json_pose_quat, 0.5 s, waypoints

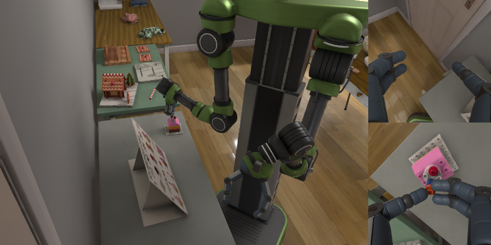R -18 -511 856, -7 -3 -100, 98 20 -8, 4, tips 0 -11 128, 12 10 130, -12 11 130. L 619 149 1157, 71 0 -71, 6 -100 6, 71, tips 0 44 145, 12 -44 146, -12 -44 146. Base. Camera 1172 301 1843, -69 -42 -59, -53 85 0
{"right": {"position": [-0.018, -0.511, 0.856], "rotation": [0.020, -0.632, -0.774, 0.034], "gripper": 0.004, "thumb": [0.000, -0.011, 0.128], "index": [0.012, 0.010, 0.130], "middle": [-0.012, 0.011, 0.130]}, "left": {"position": [0.619, 0.149, 1.157], "rotation": [0.018, 0.923, 0.042, 0.382], "gripper": 0.071, "thumb": [0.000, 0.044, 0.145], "index": [0.012, -0.044, 0.146], "middle": [-0.012, -0.044, 0.146]}, "base": [0.000, 0.000, 0.000]}

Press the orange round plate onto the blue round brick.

{"right": {"position": [-0.018, -0.513, 0.856], "gripper": 0.003, "index": [0.012, 0.009, 0.129], "middle": [-0.012, 0.009, 0.129]}, "left": {"rotation": [0.017, 0.923, 0.042, 0.382], "middle": [-0.012, -0.043, 0.146]}}
